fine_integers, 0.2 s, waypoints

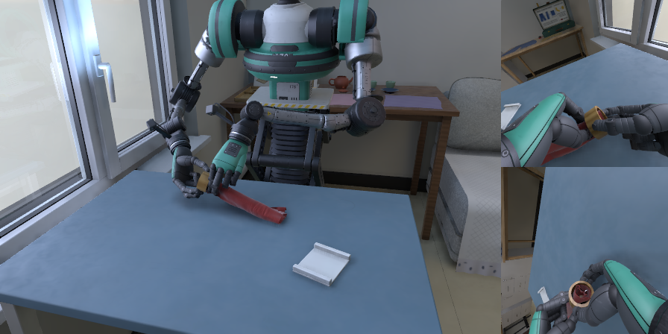R 483 -136 69, 38 92 -9, 50 -28 -82, 45, tips 14 15 124, 23 76 126, 6 75 125, -10 43 56, -22 42 51. L 492 -97 54, 1 -33 -94, -100 -4 1, 1, tips 14 -34 126, 24 -49 125, 7 -50 127, -10 -43 56, -22 -42 51. Base. Camera 1291 264 478, -88 -29 -39, -30 95 -3
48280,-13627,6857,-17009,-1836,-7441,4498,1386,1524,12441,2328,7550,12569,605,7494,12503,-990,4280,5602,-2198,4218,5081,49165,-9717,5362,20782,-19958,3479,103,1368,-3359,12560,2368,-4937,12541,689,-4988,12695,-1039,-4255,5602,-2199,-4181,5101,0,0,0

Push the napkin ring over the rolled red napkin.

48284,-13586,6891,-17025,-1759,-7510,3110,1558,3422,12140,2265,6679,12377,598,6449,12181,-1013,4223,5588,-2163,4219,5070,49132,-9765,5403,20859,-20068,3427,3566,1460,-1416,12524,2606,-7695,12737,688,-7944,12715,-1038,-4044,6318,-2102,-3973,5559,26,0,0
